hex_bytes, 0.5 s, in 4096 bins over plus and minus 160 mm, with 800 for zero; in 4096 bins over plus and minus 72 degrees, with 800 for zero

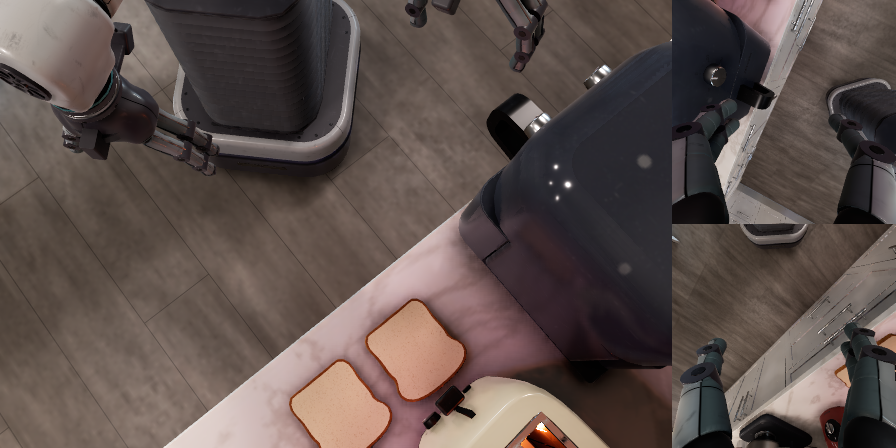R -218 648 235, 0 100 0, 99 0 -11, 126, tips 0 -75 146, 12 74 147, -12 74 147. L 137 599 347, 12 97 -19, -86 20 47, 102, tips 0 60 146, 12 -59 147, -12 -59 147. Camera 871, -1 97 23, 100 1 0

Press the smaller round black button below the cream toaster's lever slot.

7F580A805800800800000800800800800800800800800800D157CCAC2958890B7046B8007D07EA800822801800822801
